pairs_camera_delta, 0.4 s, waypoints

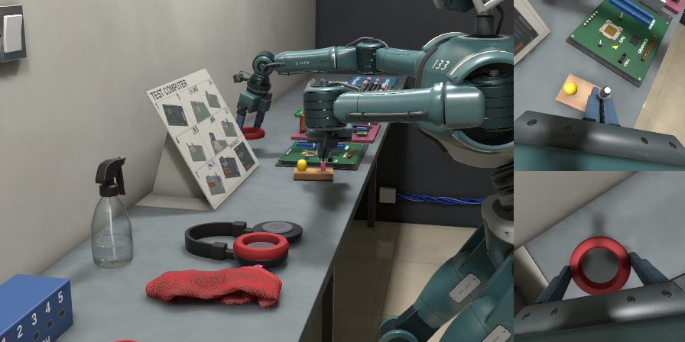R -28 -119 2166, -24 89 40, 52 -23 82, 99. L 170 -47 1890, -7 57 82, 99 -5 12, 4. Base. Camera 510, -1 -97 -26

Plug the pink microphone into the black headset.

R: position x=+71 y=-19 z=-71 rotation rx=-0.3 ry=-9.7 rz=-2.6 grip=-19 | L: position x=-25 y=-69 z=-39 rotation rx=+0.0 ry=-1.1 rz=-0.2 grip=-4
